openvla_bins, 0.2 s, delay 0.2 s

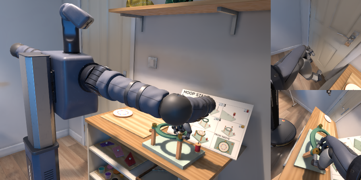R 215 228 973, -4 97 25, -57 -23 79, 9, tips 17 29 106, 18 64 107, 7 43 69, -10 40 61, -21 39 56. L -372 -41 1566, 61 62 49, 44 25 -86, 39, tips 15 -10 115, 15 -84 116, 6 -43 74, -10 -40 66, -21 -39 60. Base. Camera 600, 4 -96 -26

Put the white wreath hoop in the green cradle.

128 128 127 125 185 144 0 128 128 128 128 128 128 128 128 127 128 129 127 128 128 127 128 128 128 128 128 128 103 128 128 128 128 128 128 128 128 128 128 128 128 128 128 128 128 128 128
